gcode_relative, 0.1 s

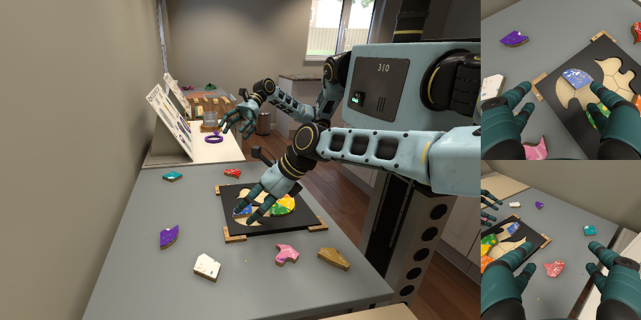R 447 -245 161, 63 53 -57, 64 -77 0, 79, tips 19 -48 131, 19 48 131, -19 48 131, -19 -48 131. L 451 100 80, 44 -37 -82, -63 -78 1, 84, tips 19 50 131, 19 -50 131, -19 -50 131, -19 50 131. Base. Camera 579 593 422, -17 -90 -41, -98 18 1

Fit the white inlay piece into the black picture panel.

T1 G91 G1 X0.0 Y0.0 Z0.0 A0.0 B0.0 C0.0 S79.9
T2 G91 G1 X8.6 Y7.2 Z-0.2 A0.2 B0.1 C7.0 S84.4
